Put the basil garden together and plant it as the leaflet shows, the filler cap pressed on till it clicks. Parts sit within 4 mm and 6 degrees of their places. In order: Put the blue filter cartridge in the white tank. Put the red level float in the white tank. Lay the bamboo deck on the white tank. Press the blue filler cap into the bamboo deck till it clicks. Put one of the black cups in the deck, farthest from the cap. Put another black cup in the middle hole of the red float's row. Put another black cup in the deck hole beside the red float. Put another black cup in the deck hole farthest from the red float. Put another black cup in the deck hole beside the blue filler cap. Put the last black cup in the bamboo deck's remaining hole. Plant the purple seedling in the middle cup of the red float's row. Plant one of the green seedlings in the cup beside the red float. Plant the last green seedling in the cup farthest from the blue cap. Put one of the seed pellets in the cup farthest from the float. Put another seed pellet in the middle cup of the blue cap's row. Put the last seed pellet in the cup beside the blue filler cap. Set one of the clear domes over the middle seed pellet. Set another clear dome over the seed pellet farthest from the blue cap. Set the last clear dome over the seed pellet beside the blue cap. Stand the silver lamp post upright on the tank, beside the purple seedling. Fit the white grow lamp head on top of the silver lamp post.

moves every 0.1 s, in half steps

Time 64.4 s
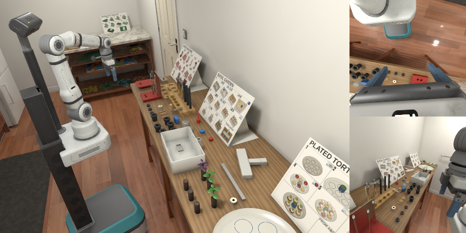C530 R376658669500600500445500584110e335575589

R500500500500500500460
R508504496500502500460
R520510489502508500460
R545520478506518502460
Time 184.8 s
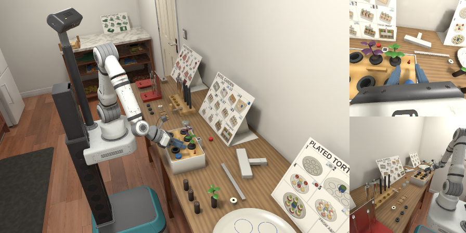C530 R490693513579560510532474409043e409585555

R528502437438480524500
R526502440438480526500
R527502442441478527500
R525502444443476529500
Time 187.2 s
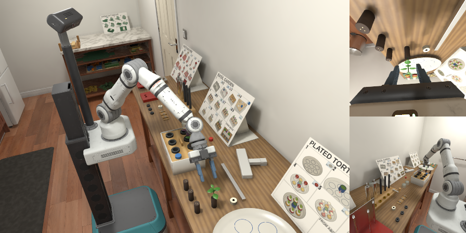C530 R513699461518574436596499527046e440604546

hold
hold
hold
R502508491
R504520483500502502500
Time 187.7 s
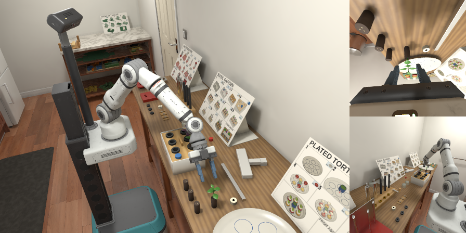C530 R513700461518574436596499527046e440604546

R507530471
R510536467
R508536467
R507534469
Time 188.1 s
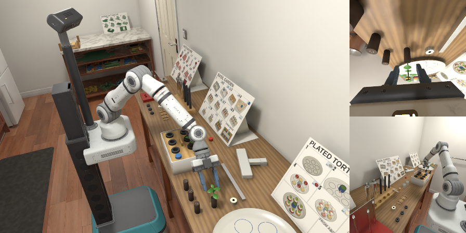C530 R515707454517575436597500526046e444611540

R507532471
R508530473500500500484
R505522480
R501512489
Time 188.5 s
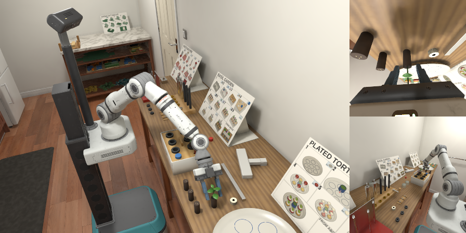C530 R516713449517575436597500526043e446618536

hold
hold
hold
R500500500500500500488
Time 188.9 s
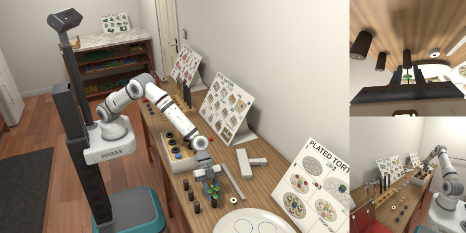C530 R516714448517575436597500526030e446618536

hold
hold
hold
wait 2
R500482500
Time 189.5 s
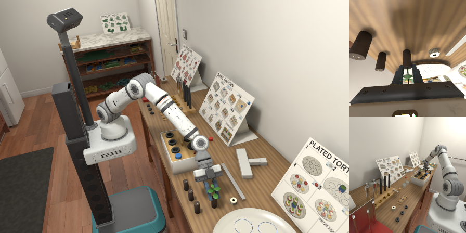C530 R516714448517575436597500526022e446618536

R499462504
R490452519
R479450540
R465446568
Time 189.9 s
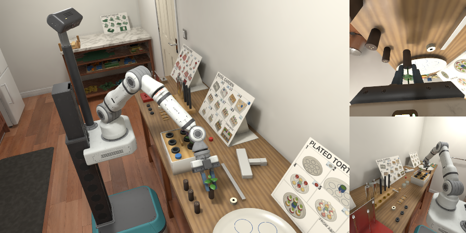C530 R513703454517575436597500526023e443611540

R453444592500502500500
R445446604
R446448606
R448448606
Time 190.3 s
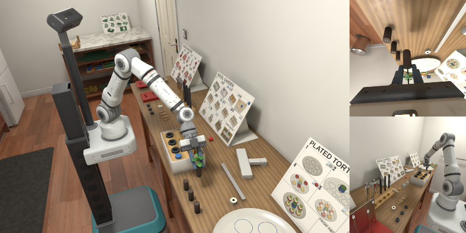C530 R502691477517574435597500525023e431594555

R450448607
R457448610
R464448612
R471448614502502500500
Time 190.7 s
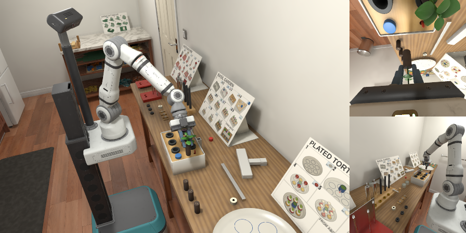C530 R493680501517574435597500525023e417582571

R475448615
R484448617500502502500
R490448618500502502500
R498448618
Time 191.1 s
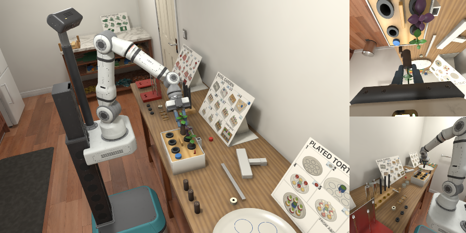C530 R489668526516574435597500524023e404577583

R501450619
R505456620502502500500
R507470620
R506514606
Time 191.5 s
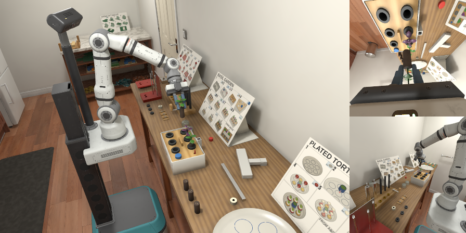C530 R490661552516574435597500523023e397576589

R505560585
R504596549
R504608517
R501588504
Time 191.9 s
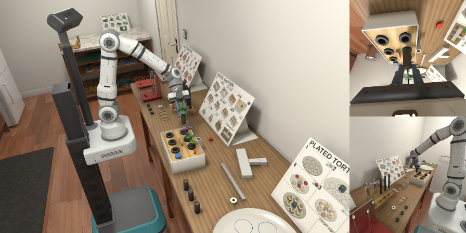C530 R490681560515574435597500523023e407578591

R500556502
R498524500
hold
hold
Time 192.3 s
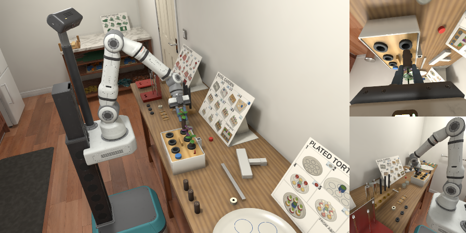C530 R490686560515575435597500523023e412579592

R500500500
hold
hold
hold
R498508500
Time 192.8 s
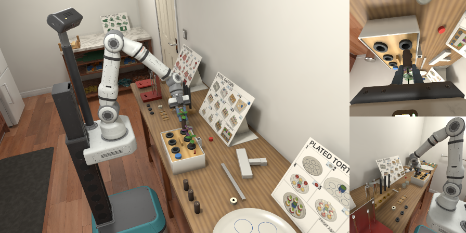C530 R490686560515575435597500523023e412579592

R498518500
R500524500
R500524500
R500518498
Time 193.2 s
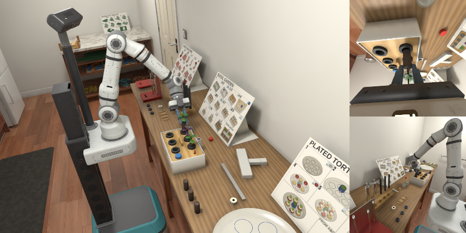C530 R490690561515575435597500523023e415580592

R498510499
R498504500
hold
hold
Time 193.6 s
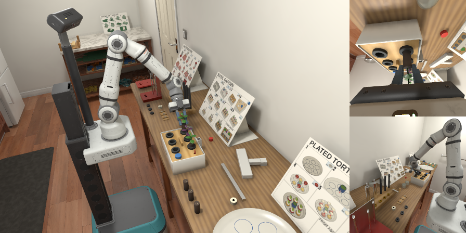C530 R490692560515575435597500523023e416580592

hold
R502512500
R502528500
R500538500
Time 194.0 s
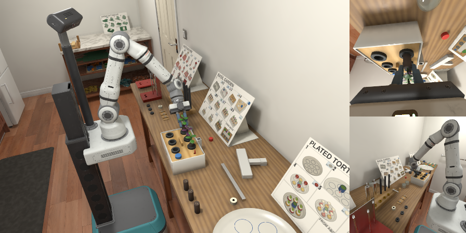C530 R490696560515575435597500523023e419581592

R500540500
R500530500
R500516500500500500510
hold
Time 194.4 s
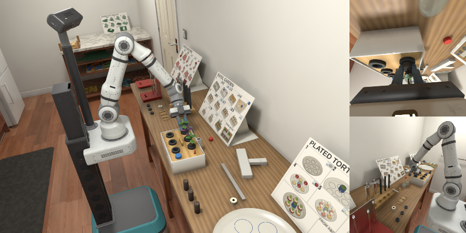C530 R490701560515574435597500523023e424583593

hold
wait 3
R500500500
hold
hold
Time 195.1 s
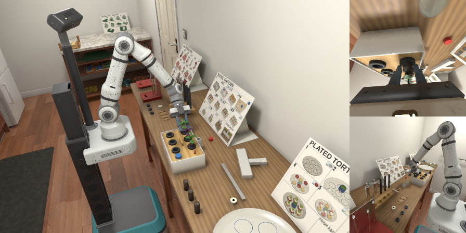C530 R490701560515574435597500523033e424584593

R497484513
R493466529
R488450544
R487440548
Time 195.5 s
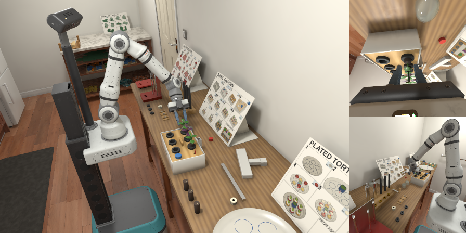C530 R488693567516574435597500523033e418581594

R491434539
R493434520502500501509
R486440477507498504500
R477450434512496507500
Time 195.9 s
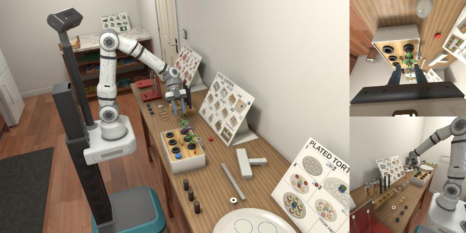C530 R485680567515577438597501524039e406577593

R470480402518496508500
R467510391521494509500
R468526386521492511500
R470530386523492511500
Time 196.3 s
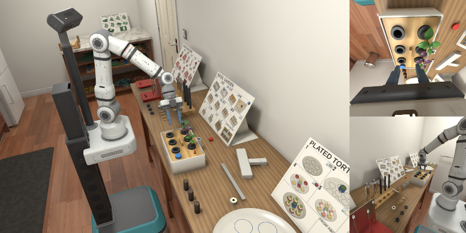C530 R479682544512587452595504530042e397576587

R476530388525492510500
R485530390523492511500
R496530392523492511500
R504532390525490510500
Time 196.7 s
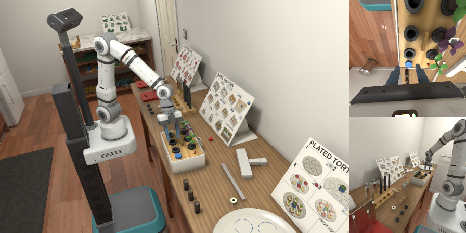C530 R477688520507595470593505536042e405578578

R513532386525490510500
R523530383525490508500
R529530386524490506500
R532532389522492507500
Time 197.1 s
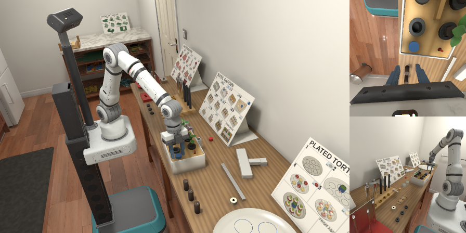C530 R482695495503599490590502544042e419587558

R534538395518492506500
R530544406516494504500
R519544436509496502500
R510536467504498501500
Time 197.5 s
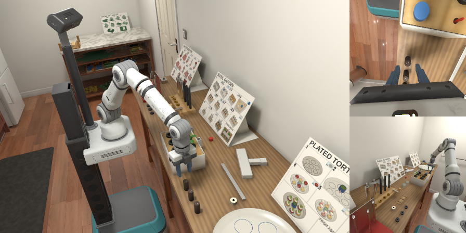C530 R487704477500600500588500548042e430602539

R503518489
hold
hold
hold
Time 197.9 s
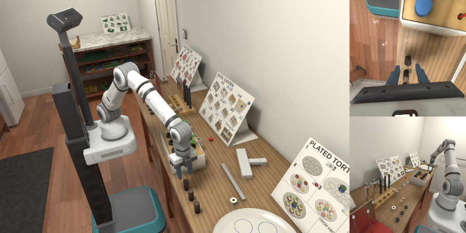C530 R488705477500600500588500548042e431604537

hold
hold
R500514500
R500528500
R500540500
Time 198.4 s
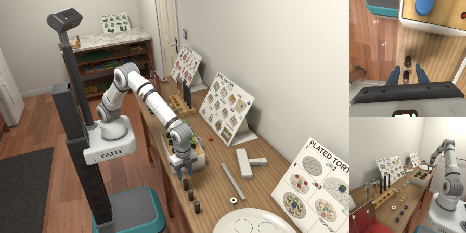C530 R488708477500600500588500548042e432605536

R500542500500500498489
R500532502
R500518500
hold
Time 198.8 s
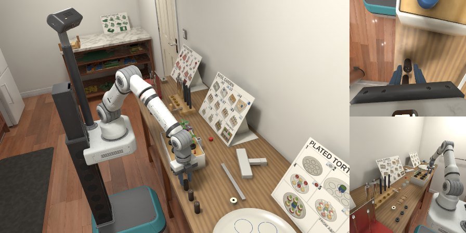C530 R488715477500600500588500548031e433607535

hold
R500500500500500500488
hold
hold
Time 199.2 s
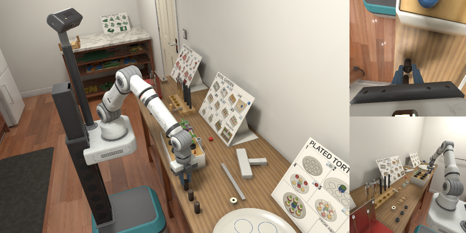C530 R488715477500600500588500548023e433607535

hold
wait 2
R500482500
R500460500
R500444500
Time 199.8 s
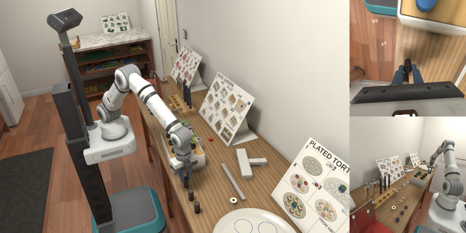C530 R488710477500600500588500548023e432606536

R499434502
R498414507500496502500
R497396519500492500500
R489412554500488500500
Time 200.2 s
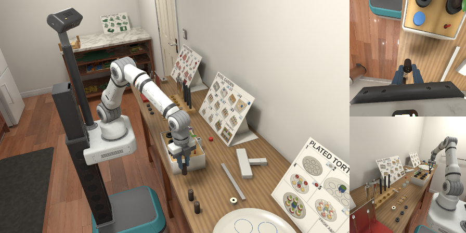C530 R487691480501600500586499551023e428599541

R479444590500484500500
R476472609500480502500
R475490615500478502500
R474502618502478501500
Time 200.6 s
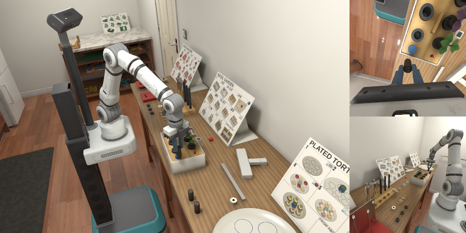C530 R482685504500600499577500563023e419587557

R474504618502476500500
R474504618502476500500
R474504618502476500500
R476504617500478500500
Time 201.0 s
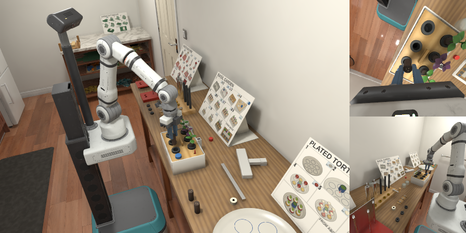C530 R476686529500600500565500576023e410580571

R476504617500480502500
R475504613502482501500
R477504605502484500500
R482502579502488500500
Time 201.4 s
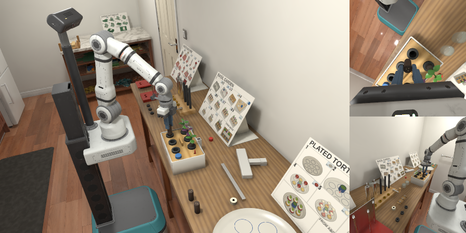C530 R470687553500600499554500584023e400577582

R490502550
R498502523502498500500
hold
hold
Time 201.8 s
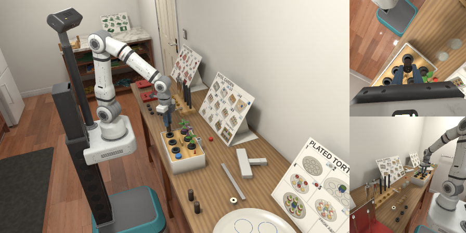C530 R469687557500600500553500585023e397576584

hold
hold
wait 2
R500508500
R501518498
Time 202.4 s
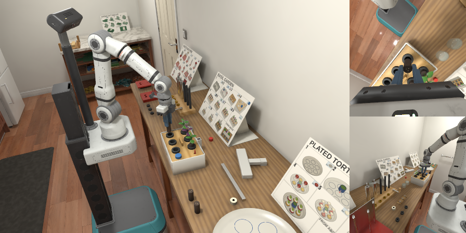C530 R469688557500600500553500585023e397576584

R501522498
R500520500
R500514500
R500508500
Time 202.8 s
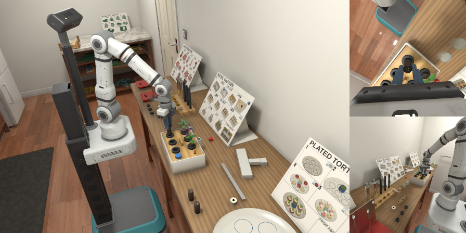C530 R470692557500600500553500585023e400577583

hold
R500500500
hold
hold
R500514500
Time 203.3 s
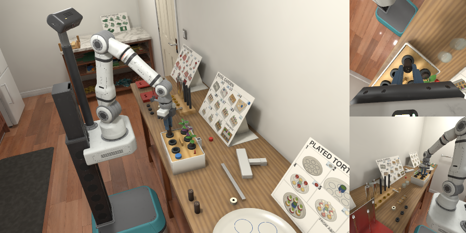C530 R470693557500600500553500585023e400577583

R500528500
R500538500
R500540500
R498530500
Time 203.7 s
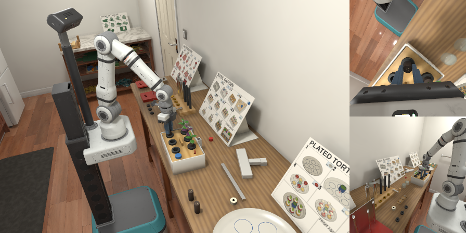C530 R470700557500600500553500585023e406578581

R500514500500500500510
R500504500
hold
hold
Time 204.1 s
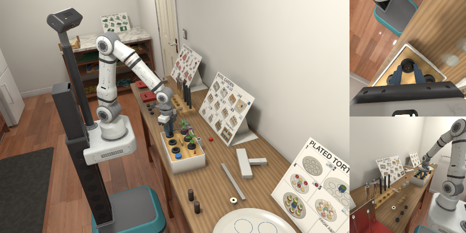C530 R470702557500600500553500585033e407578580

hold
hold
R500484500
R501470496
R504466476
